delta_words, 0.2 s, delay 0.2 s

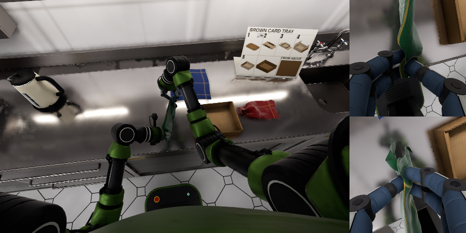R -14 690 488, 19 98 -4, 96 -19 -19, 0, tips 0 -8 145, 12 5 144, -12 6 145. L -54 692 288, 24 89 39, 97 -18 -18, 0, tips 0 4 143, 12 -8 146, -12 -7 148. Base. Camera 847, 0 88 48, 100 0 0

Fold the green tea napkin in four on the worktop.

R right 34 down 6 near 10 tipnear 1 cw 1 tipright 7t500508497i500496498m500495498 L right 33 down 6 near 10 tipnear 1 cw 1 tipright 7t500498499i500504499m500509496
